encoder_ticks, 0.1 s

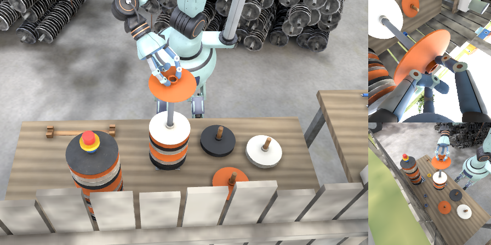R joints 42 -5 104 -118 -77 80, 434 -104 492, 59 53 -61, 46 40 79, 34, tips 0 28 102, 22 9 149, -21 8 149. Torso joints 193. Base. Camera 1224 -177 1335, -59 10 -80, 7 99 7
2527,1993,3226,700,1176,2956,34,0,28,102,22,9,149,-21,8,149,193,0,0,2048

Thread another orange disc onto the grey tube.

2520,2005,3270,713,1208,2908,19,0,28,102,11,7,146,-11,7,146,193,0,0,2048
